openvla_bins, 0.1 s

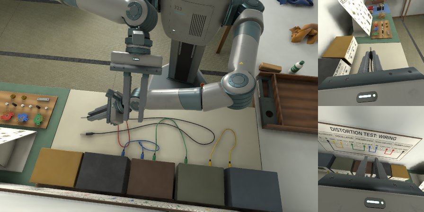R -69 29 524, -9 98 19, -99 -10 4, 28. L -290 45 827, -84 26 47, -6 -91 41, 13. Camera 925, 1 -41 -91

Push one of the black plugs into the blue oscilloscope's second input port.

128 128 128 128 128 128 55 148 131 124 133 128 132 0
